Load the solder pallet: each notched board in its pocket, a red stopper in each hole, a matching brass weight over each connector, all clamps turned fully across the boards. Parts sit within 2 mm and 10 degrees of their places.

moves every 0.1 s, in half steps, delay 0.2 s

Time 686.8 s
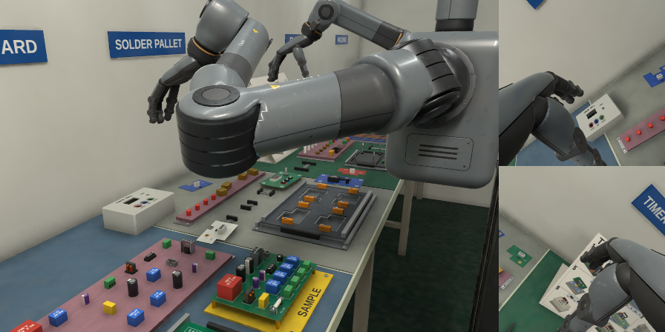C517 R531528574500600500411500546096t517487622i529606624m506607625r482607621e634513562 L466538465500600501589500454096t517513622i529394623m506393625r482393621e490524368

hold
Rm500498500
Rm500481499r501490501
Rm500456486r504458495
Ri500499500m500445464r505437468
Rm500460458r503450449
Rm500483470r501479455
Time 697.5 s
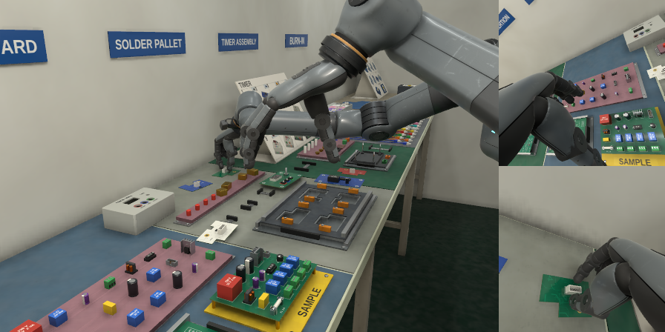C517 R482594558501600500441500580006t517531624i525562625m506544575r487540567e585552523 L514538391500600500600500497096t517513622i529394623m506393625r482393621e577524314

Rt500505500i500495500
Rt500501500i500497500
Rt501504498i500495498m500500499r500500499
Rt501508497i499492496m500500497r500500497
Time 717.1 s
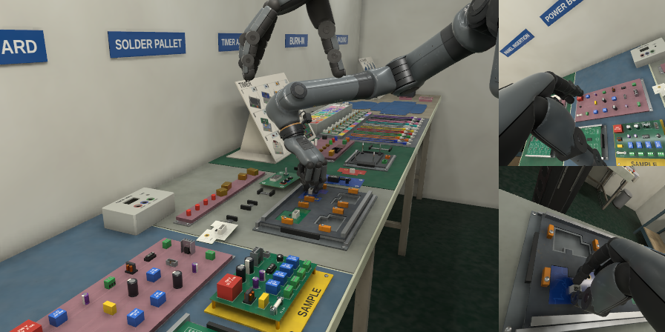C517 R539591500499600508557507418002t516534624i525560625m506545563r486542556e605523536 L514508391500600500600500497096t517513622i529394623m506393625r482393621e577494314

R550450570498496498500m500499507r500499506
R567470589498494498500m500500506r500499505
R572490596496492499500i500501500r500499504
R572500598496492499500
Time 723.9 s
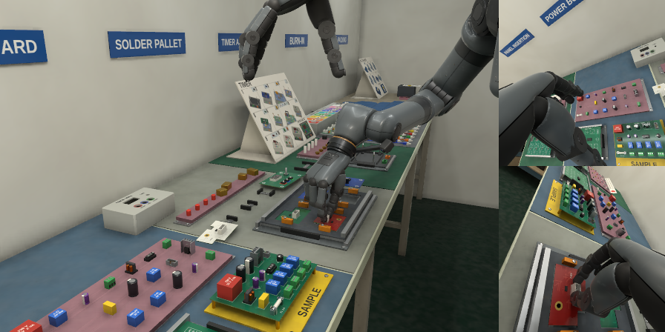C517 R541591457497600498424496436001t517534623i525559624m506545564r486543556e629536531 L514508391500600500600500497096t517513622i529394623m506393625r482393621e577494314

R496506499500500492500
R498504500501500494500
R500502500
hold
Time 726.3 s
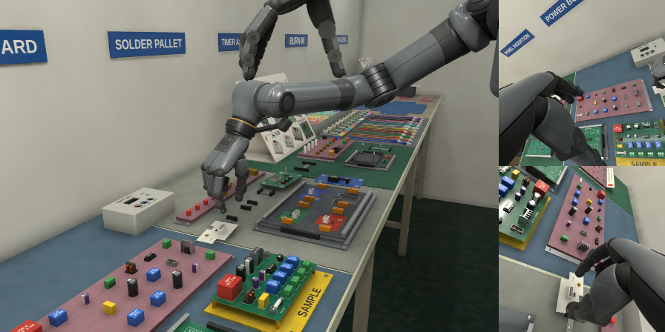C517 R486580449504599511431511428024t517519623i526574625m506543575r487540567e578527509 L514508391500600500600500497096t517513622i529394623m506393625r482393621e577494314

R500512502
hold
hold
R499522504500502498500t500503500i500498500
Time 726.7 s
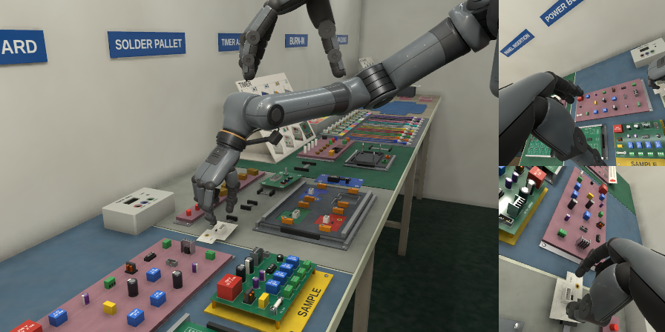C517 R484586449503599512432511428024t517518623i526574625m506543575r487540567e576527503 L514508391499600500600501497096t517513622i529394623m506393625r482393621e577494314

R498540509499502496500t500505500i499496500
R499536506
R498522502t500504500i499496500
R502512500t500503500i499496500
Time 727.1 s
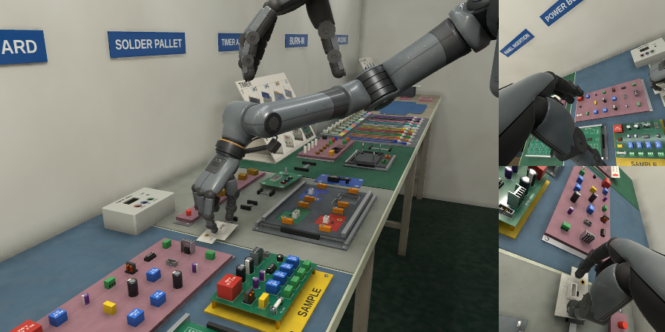C517 R483591450505599512431512428019t517522623i526571625m506543575r487540567e576528502 L514508391500600500600500497096t517513622i529394623m506393625r482393621e577494314

Rt500503500i499496500
Rt500503500i499496500
Rt500504500i499496500
Ri499495500
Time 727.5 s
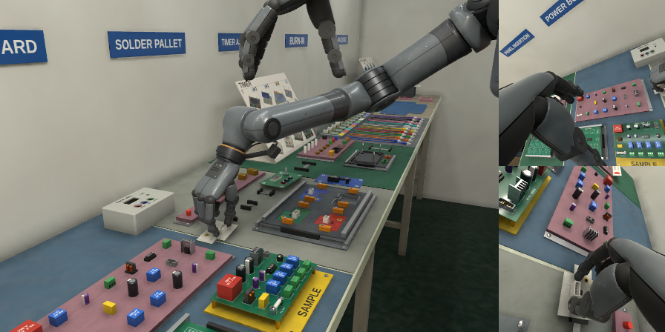C517 R484593450505599511431511428013t517525623i525567625m506543575r487540567e576529501 L514508391500600500600500497096t517513622i529394623m506393625r482393621e577494314

Rt500504500i499495500
Rt500499500i499495500
Rt500501499i500497499
R500502502t501506499i500494498m500500499r500500499
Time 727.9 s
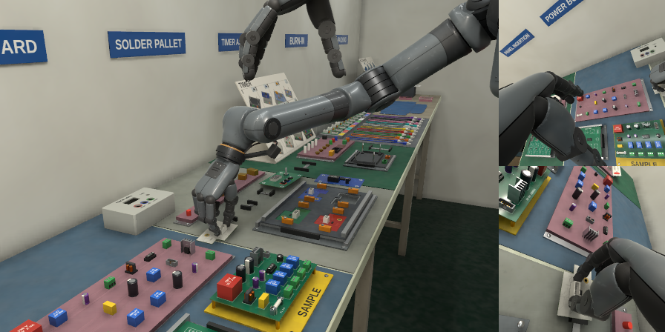C517 R483593450504599511431511428009t517528624i525563626m506543575r487540567e576529501 L514508391500600500600500497096t517513622i529394623m506393625r482393621e577494314

R500498502t501511498i499491497m500500497r500500497
R500488502t501511498i499490497
R500464500t501511497i499489496m500500497r500500497
R509442504t502507499i500492498m500500497r500500497
R541432522498502500500t502504499i500495499m500500497r500500497
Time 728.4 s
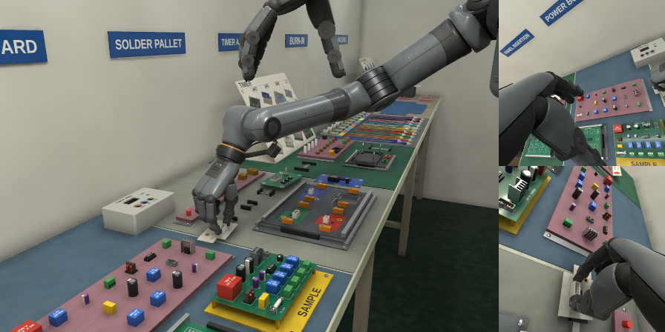C517 R484592450505599511431512428007t516529623i525562625m506544572r487540564e576529501 L514508391500600500600500497096t517513622i529394623m506393625r482393621e577494314

R578436542496502501500t502505499m500500497r500500497
R605460559494502501500t501507499i499493498m500500497r500501498
R617486565494502501500t501508498i499492497m500500497r500501498
R621500564494502501500t501509498i499491497r500501498
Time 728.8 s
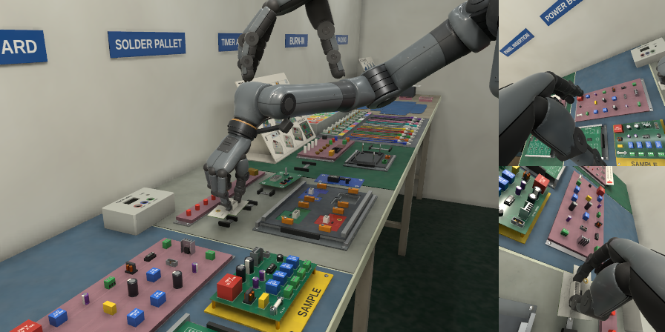C517 R489581453504599511430510429008t516529624i525562625m506544569r487540561e583528514 L513509391500600501600500497096t517513622i529394623m506393625r482393621e578494314

R620502562494502501500t502510498i499490497m500501498r500501498
R621502564494500501500t502511497m500501498
R621502566494502501500r500501499
R619502566494502499500i499489496
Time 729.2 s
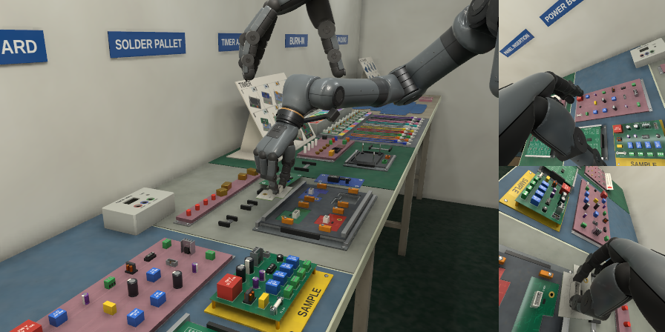C517 R518577468501600506429505430007t516529624i525562625m506544565r487542558e608529533 L514508391500600501600500497096t517513622i529394623m506393625r482393621e577494314

R619504564494502499500m500500499
R616510561494502501500
R607520556e607420515
R573538539498500500500e567458501
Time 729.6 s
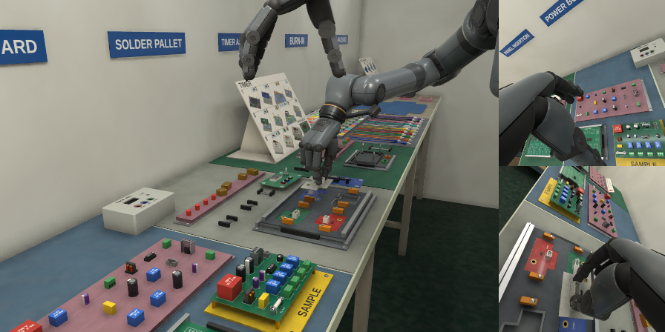C517 R544577482500600501428500431007t516529623i525562625m506545564r486543557e636515545 L514508391500600500600500497096t517513622i529394623m506393625r482393621e577494314

R534552518e529500494
R509540506t503509498i499491497r500500499e507514495
R500516502500500498500t503506499i499495499e502508498
Rt503505499m500500501r500500501
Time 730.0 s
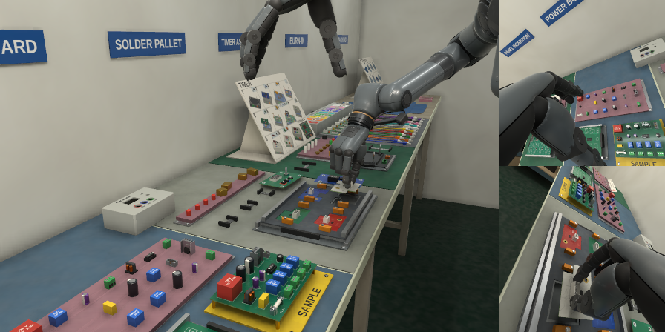C517 R561585490498600499428498431007t515529623i525561625m506545563r486543557e652506546 L514508391499600501600501497096t517513622i529394623m506393625r482393621e577494314

Rm500500502r500499502
Rt501505499m500500503r500499503
hold
R498504500500498502500
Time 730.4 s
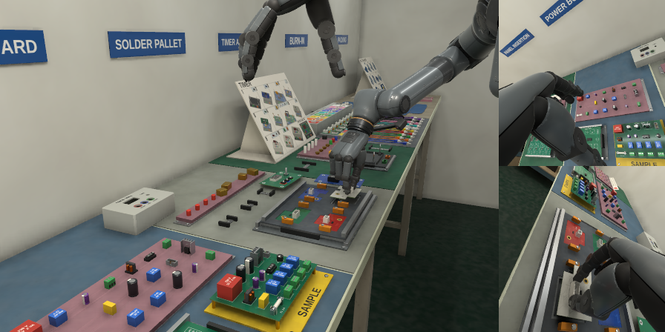C517 R561587490499600499428498431008t517529624i525562625m506545564r486543557e652507546 L513508391500600500600500497096t517513622i529394623m506393625r482393621e577494314

R498514500500494508500
R500518500498492509500
R502516500
R500510502
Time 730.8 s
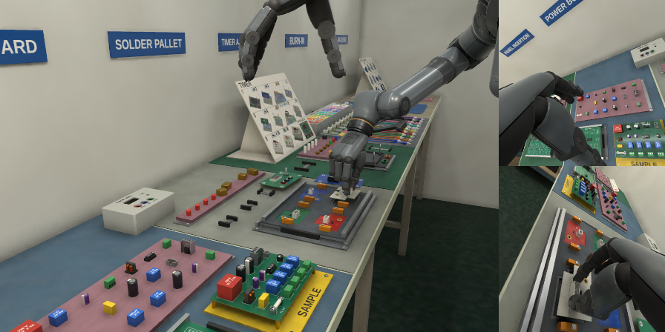C517 R561588490496600499429496429008t517529624i525562625m506545566r487542559e652507546 L513508391500600500600500497096t517513622i529394623m506393625r482393621e578494314

R500506500
hold
R506500499
R508500500
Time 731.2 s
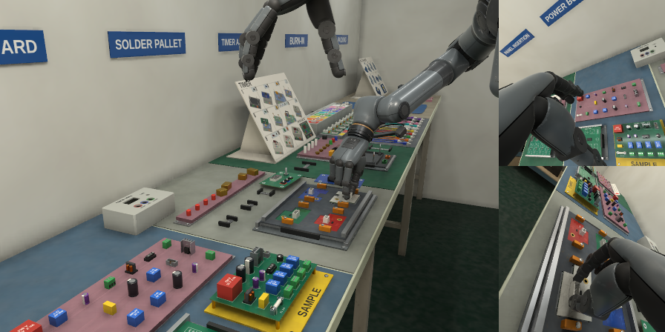C517 R561591490495600498431495428008t517529624i525562625m506545566r487542559e652508546 L514508391500600500600500497096t517513622i529394623m506393625r482393621e577494314

hold
R500502502500500498500
R498504502500500492500
R496506501502500491500
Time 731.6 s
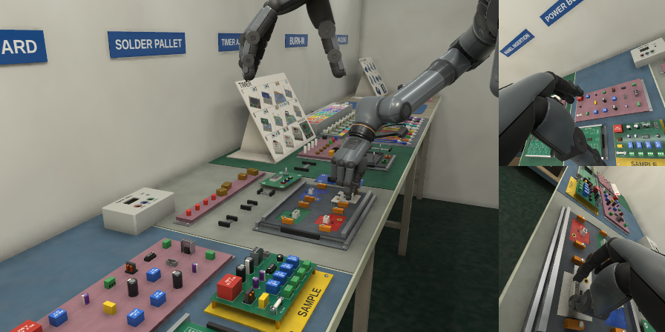C517 R562591490495600498431495428008t517529624i525562625m506545566r487542559e653508546 L514508391500600500600500497096t517513622i529394623m506393625r482393621e577494314

hold
Rm500499501r500500501
hold
Rt501506498i500493497
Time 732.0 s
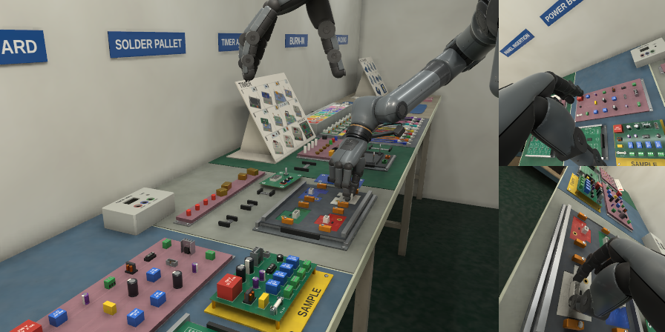C517 R561591491499600498431498428008t517529624i525562626m506544567r487542560e650508546 L514508391500600500600500497096t517513622i529394623m506393625r482393621e577494314

Rt501503499i500496498r500500499
R500500502t500501500i500499500r500500499
Rt500499500i500501500
Rt500498500i500501500
R500498500t500497500i500502500
R500496500t500497500i500502500
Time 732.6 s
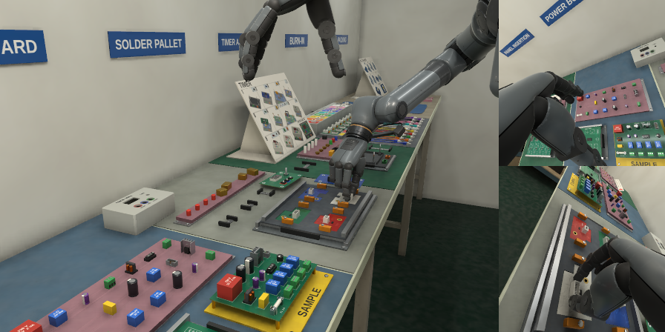C517 R561591491499600498431498428009t517528623i525564625m506544567r487542559e650508546 L514508391500600500600500497096t517513622i529394623m506393625r482393621e577494314

R500482498t500494500i501507500m500500502r500499503
R498458498500502498500t500496500i500505500m500500505r500499505
R474444493500506498500m500500506r500499505
R431446483500512500500r500500504
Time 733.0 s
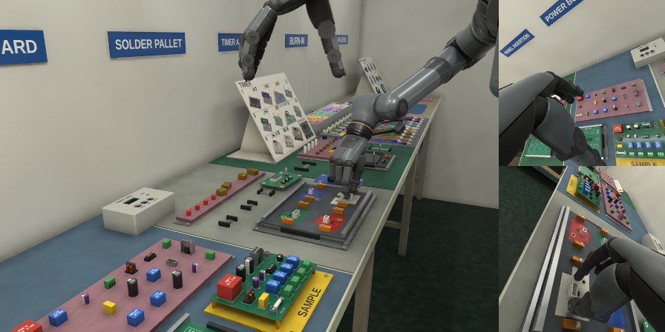C517 R561588491499600498430498428017t517523623i526569625m506544568r487541561e650507547 L514508391500600500600500497096t517513622i529394623m506393625r482393621e577494314

R396460478500518500500m500500503
R379482475500522500500r500500502
R374494472500524500500
R376498470502526502500
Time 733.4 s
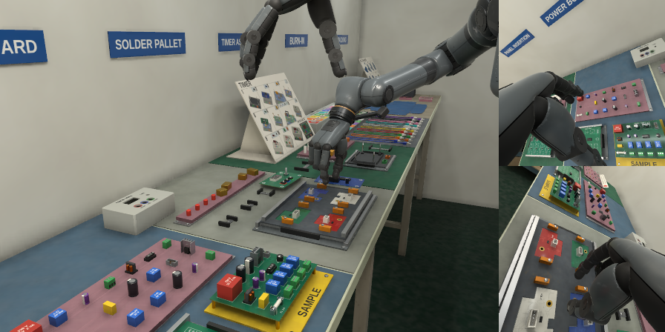C517 R544578487500600498423499436018t517522623i526571625m506543574r487541566e642511547 L514508391499600500600501497096t517513622i529394623m506393625r482393621e577494314

R378498469502528502500
R378500469500528502500
R378500471500528502500
R376502473500528502500
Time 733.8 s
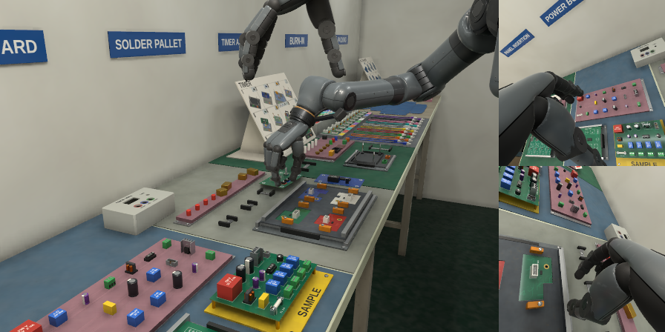C517 R517578481500600499412500453018t517522623i526571625m506543575r487541567e620528537 L514508391499600500600501497096t517513622i529394623m506393625r482393621e577494314

R376502472500528502500
R376502472502526500500
R376502472502524500500
R374502472500520502500
